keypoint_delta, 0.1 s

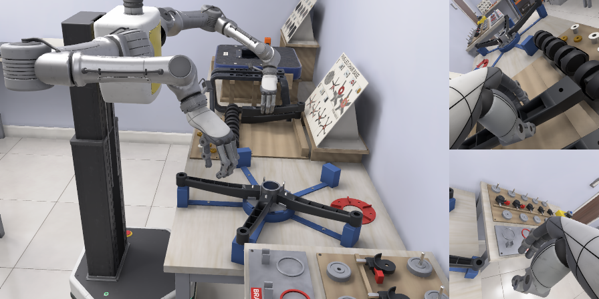R 3 527 933, 0 100 0, 75 0 -66, 39, tips 14 23 134, 25 78 135, 7 79 136, -11 79 131. L 202 729 1816, 0 100 0, 2 0 100, 28, tips 15 -28 134, 25 -71 135, 6 -72 135, -11 -72 131. Base. Camera 1620, 2 46 89, 100 -4 0

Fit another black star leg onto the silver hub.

R500500500497500503503500497t500500500i500500500m500499500 L502456487500501485501501515t504461484i497523492m500513495r500506498 B500500500
